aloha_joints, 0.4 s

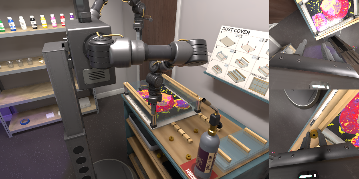R joints 88 15 -124 124 -62 -20 -128, 353 -145 974, 0 0 -100, 61 79 0, 25. L joints 142 38 -130 119 -68 32 -54, 451 301 1304, 0 0 -100, -60 -80 0, 50. Torso joints 915. Base. Camera -41 -902 1588, 30 82 -48, 93 -36 -3
[2.481, 0.657, -2.269, 2.070, -1.181, 0.567, -0.937, 0.45, 1.532, 0.262, -2.160, 2.172, -1.077, -0.353, -2.227, 0.23, 0.915, 0.000, 0.000, 0.000]

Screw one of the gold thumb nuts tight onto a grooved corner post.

[2.483, 0.656, -2.269, 2.069, -1.181, 0.569, -0.938, 0.45, 1.519, 0.276, -2.139, 2.175, -1.097, -0.358, -1.603, 0.15, 0.914, 0.000, 0.000, 0.000]
